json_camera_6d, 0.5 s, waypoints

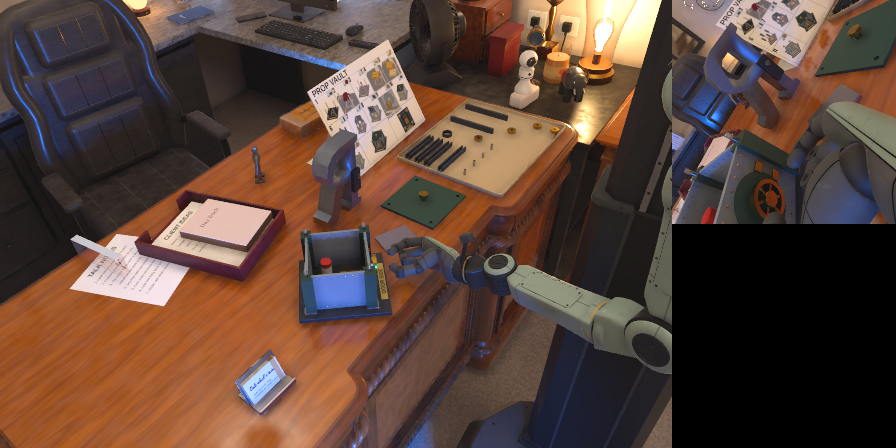R 126 85 1275, -97 21 14, 4 -42 91, 34, tips 21 20 133, 21 93 135, 8 52 90, -13 48 80. Base. Camera 983, -8 -76 -65
{"arm": {"position": [0.126, 0.085, 1.275], "rotation": [-0.245, -0.885, -0.396, 0.038, -0.417, 0.908], "gripper": 0.034, "thumb": [0.021, 0.020, 0.133], "index": [0.021, 0.093, 0.135], "middle": [0.008, 0.052, 0.090], "ring": [-0.013, 0.048, 0.080]}, "base": [0.000, 0.000, 0.000]}

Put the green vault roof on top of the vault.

{"arm": {"position": [0.142, 0.059, 1.252], "rotation": [-0.699, -0.671, -0.246, 0.162, -0.484, 0.860], "gripper": 0.034, "thumb": [0.020, 0.019, 0.133], "index": [0.021, 0.093, 0.135], "middle": [0.008, 0.052, 0.090], "ring": [-0.013, 0.048, 0.080]}, "base": [0.000, 0.000, 0.000]}
